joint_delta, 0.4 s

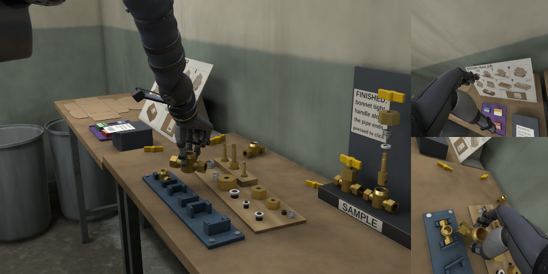R joints 72 112 -130 117 -12 -4 84, 244 -465 77, -1 4 -100, 99 13 -1, 30, tips 15 23 124, 24 67 125, 6 69 125, -10 42 56, -22 41 51. L joints 94 0 -73 79 54 -97 71, 581 -94 427, 0 0 -100, -100 0 0, 96, tips 15 12 123, 21 -106 124, 4 -106 125, -13 -107 122, -28 -104 102. Torso joints 853. Base. Camera -624 -1000 448, 83 47 -30, 48 -88 -3

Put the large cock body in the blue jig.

R572658434457526540519485t503531490i498484495m500485494r500500500l500500500 L500501500501500500500500
